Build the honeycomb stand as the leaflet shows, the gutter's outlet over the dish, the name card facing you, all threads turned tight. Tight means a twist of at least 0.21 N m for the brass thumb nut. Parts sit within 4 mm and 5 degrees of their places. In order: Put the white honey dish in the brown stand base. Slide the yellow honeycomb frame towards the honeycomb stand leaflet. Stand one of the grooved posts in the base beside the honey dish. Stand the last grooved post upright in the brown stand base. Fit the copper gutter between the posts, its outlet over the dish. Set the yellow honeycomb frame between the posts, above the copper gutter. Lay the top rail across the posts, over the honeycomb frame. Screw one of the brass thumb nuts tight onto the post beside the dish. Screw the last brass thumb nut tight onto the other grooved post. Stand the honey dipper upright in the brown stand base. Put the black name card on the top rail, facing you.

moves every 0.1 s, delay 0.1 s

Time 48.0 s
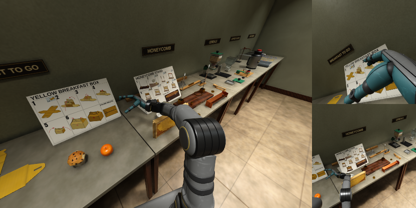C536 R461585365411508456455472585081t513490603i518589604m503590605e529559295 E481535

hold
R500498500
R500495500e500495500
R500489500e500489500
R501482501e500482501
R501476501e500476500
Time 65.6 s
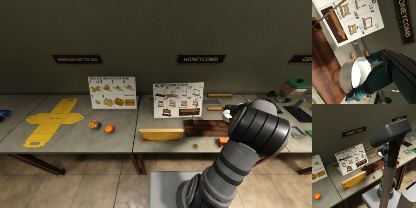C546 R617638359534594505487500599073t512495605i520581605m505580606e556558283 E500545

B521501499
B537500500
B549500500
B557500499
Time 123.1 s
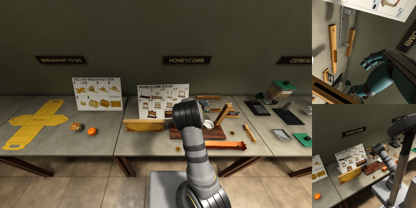C546 R594647384587549501499500600051t512508605i520571606m505572606e527572305 E500545

R491489506500500508500
hold
hold
hold
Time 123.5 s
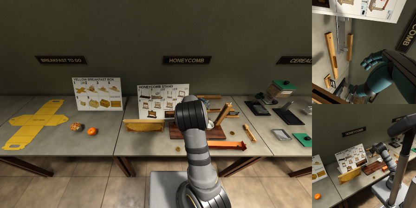C546 R591644386583556501499500600051t512508605i520571606m505572606e528568302 E500545

hold
hold
B501498500
B505493500
B511485500
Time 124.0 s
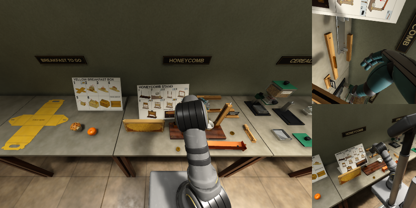C546 R591644386583556501499500600051t512508605i520571606m505572606e528568302 E500545

B518477499
B524470499
B529463499
B533457499
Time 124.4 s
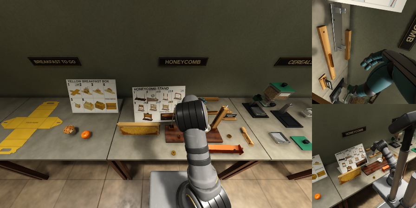C546 R591644386583557501499500600051t512508605i520571606m505572606e527568301 E500545

B537451499
B540448499
B542445499
B543443499
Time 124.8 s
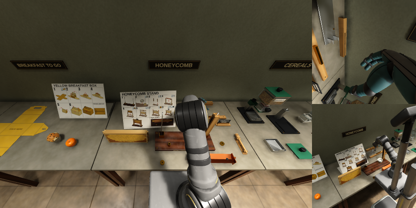C546 R591644386582557501499500600051t512508605i520571606m505572606e525568300 E500545

B543443499
B543444498
B542446498
B539448499
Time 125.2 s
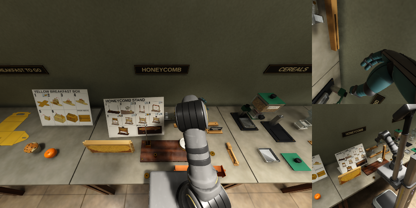C546 R591644386582557501499500600051t512508605i520571606m505572606e525568300 E500545

B536452499
B532458499
B527465499
B522471500
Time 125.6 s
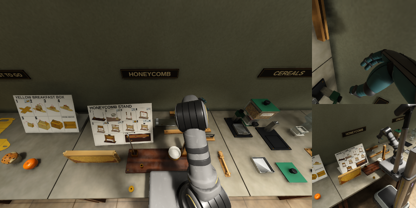C546 R590644386582557501499500600051t512508605i520571606m505572606e526568300 E500545

B516478500
B511486500
hold
hold
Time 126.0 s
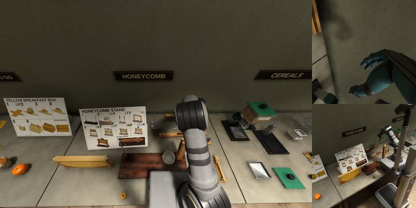C546 R590644386582557501499500600051t512508605i520571606m505572606e527568301 E500545

hold
hold
hold
R498502502500500502500
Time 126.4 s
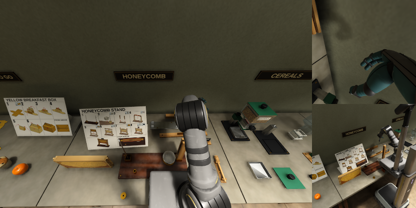C546 R591644386582557501499500600051t512508605i520571606m505572606e528568302 E500545

R495504503500500504500
R490508505500500509500
R486512508500500513500
R481516511500500517500
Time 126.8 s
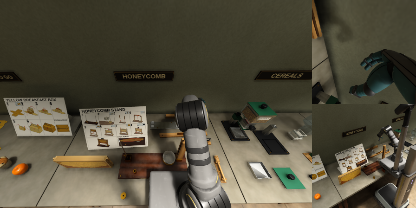C546 R589645387580559501499500600051t512508605i520571606m505572606e529569302 E500545

R477520513500500521500
R474523514500500523500
R472525516500500525500
R471525516500500526500
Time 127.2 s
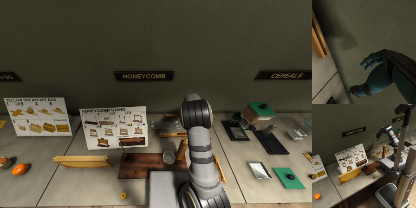C546 R581653391564577501499500600051t512508605i520571606m505572606e532569304 E500545

R471526516500500526500
R472525516500500527500
R472525516500500527500
R472525517500501527500
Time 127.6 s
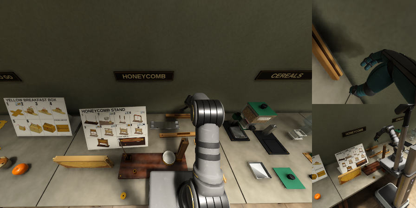C546 R571662396541591500500500600051t512508605i520571606m505572606e542571307 E500545

R472525516500501526500
R474526515500501524500
R477527513500500522500
R481527511500500518500
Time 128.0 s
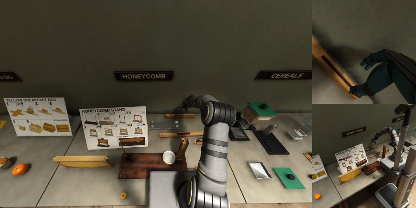C546 R561670401515599499501501600051t512508605i520571606m505572606e554577310 E500545

R485525508501500514500
R490520506501500510500
R494515503
hold
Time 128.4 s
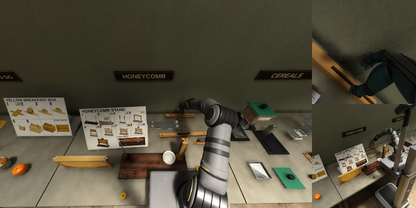C546 R556678404500600500501500600051t512508605i520571606m505572606e562585313 E500545

R499505500
hold
hold
hold
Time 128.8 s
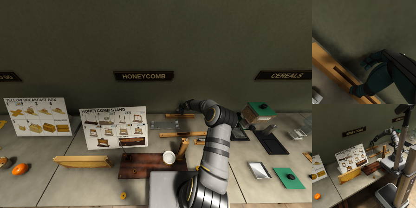C546 R555680404498600500501500600051t512508605i520571606m505572606e563587314 E500545

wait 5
R500505500
R499511499
R499521499
R498529499
R499532500
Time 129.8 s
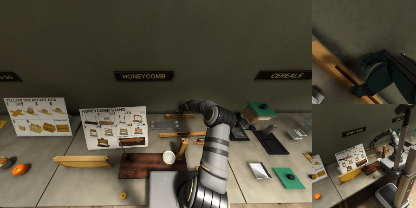C546 R555682404498600500501500600051t512508605i520571606m505572606e562588315 E500545

R499530500t500503500i500498500m500497500
R500523500t500505500i500496500m500495500
R500516500t500505500i500496500m500495500
R500509499t500505500i500495500m500495500
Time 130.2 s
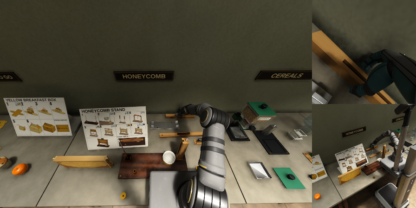C546 R555691404498600500501500600049t512509605i520571606m505571606e560594318 E500545

R500504500t501500500i500499500m500499500
Rt501509499i500495500m500495499
Rt500501500i500498500m500497500
Rt500506500i500492500m500492500
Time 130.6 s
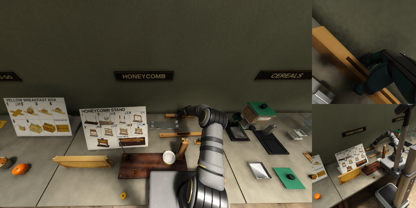C546 R555694404498600500501500600039t513514604i520566606m505565606e560595319 E500545

Rt499506500m500495500
Rt500504500i500494500m500495500
Rt500501500i500494500m500499500
Rt501512497i499493498m500493498
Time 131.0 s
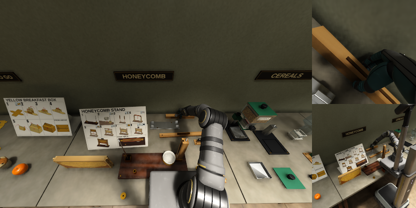C546 R555694404498600500501500600028t513519605i520559606m505559606e560595319 E500545

Rt503527491i498487496m500487495
Rt504537483i498482493m500482492
hold
Rt504536483i498480493m499481492
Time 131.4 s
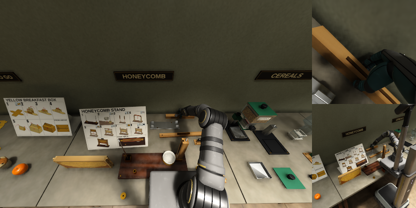C546 R555694404498600500501500600024t513521604i520557605m506557605e560596319 E500545

hold
Rt504534485i496482494m498482492
Rt504531487i496483495m498483493
Rt504529489i497485495m498485494
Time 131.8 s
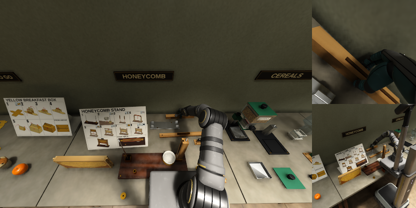C546 R555694404498600500501500600024t512521604i520557605m507558605e560595319 E500545

Rt504527490i498486495m498486494
Rt504524492i499487496m499487495
R500496500t503523492
R500492500
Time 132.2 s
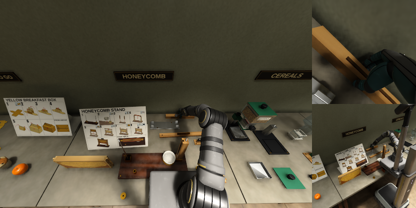C546 R555694404498600500501500600024t513521604i520557605m505557605e560596319 E500545

R500485500t502525491
R499478499t503526491i498486496
R497469497502498500500
R494462493503496500500
